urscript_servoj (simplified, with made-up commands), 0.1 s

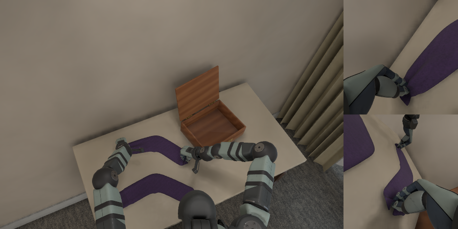R joints 98 40 42 98 9 11 -74, 532 -165 14, 3 3 -100, 80 59 4, 0, tips 13 30 105, 18 43 105, 3 42 106, -11 39 103. L joints 96 2 31 58 27 4 -15, 667 122 15, 1 1 -100, -100 -7 -1, 0, tips 12 -30 106, 18 -42 105, 3 -42 106, -11 -40 103. Torso joints 730. Base. Camera -43 107 1375, 52 -17 -83, -27 -96 3
right: servoj([1.7181, 0.6957, 0.7310, 1.7059, 0.1624, 0.1916, -1.2972])
right: rq_move(255)
right: set_thumb([0.013, 0.030, 0.105])
right: set_index([0.018, 0.043, 0.105])
right: set_middle([0.003, 0.042, 0.106])
right: set_ring([-0.011, 0.039, 0.103])
left: servoj([1.6679, 0.0360, 0.5361, 1.0129, 0.4751, 0.0707, -0.2540])
left: rq_move(255)
left: set_thumb([0.012, -0.030, 0.106])
left: set_index([0.018, -0.042, 0.105])
left: set_middle([0.003, -0.042, 0.106])
left: set_ring([-0.011, -0.040, 0.103])
set_torso([0.730])
set_base([0.000, 0.000, 0.0000])

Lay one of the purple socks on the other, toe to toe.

right: servoj([1.7834, 0.7199, 0.7283, 1.7680, 0.2024, 0.1978, -1.2742])
right: set_thumb([0.013, 0.033, 0.104])
right: set_index([0.018, 0.038, 0.104])
right: set_middle([0.004, 0.039, 0.105])
right: set_ring([-0.010, 0.038, 0.102])
left: servoj([1.7324, 0.0574, 0.5450, 1.0932, 0.4935, 0.0811, -0.2409])
left: set_thumb([0.015, -0.054, 0.096])
left: set_index([0.016, -0.029, 0.099])
left: set_middle([0.004, -0.035, 0.102])
left: set_ring([-0.010, -0.039, 0.102])
set_base([0.000, 0.000, 0.0001])
